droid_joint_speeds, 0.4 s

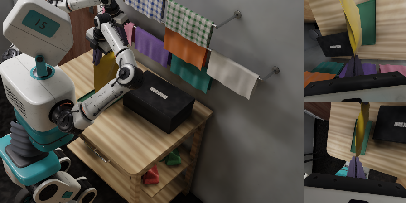R joints 135 24 -93 98 137 -85 67, 338 -1 319, 0 25 -97, 17 -96 -24, 2. L joints 116 18 -81 71 104 -95 -115, 538 38 318, 24 -23 -94, -11 96 -26, 3. Torso joints 279. Base. Camera -470 -1209 1480, 50 51 -70, 75 -65 7

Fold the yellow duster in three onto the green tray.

[0.00, 0.01, -0.01, 0.01, 0.00, 0.04, 0.08, 1.00, -0.02, -0.04, 0.01, -0.07, 0.00, 0.00, -0.12, 0.96, 0.000, 0.000, 0.000, 0.000]
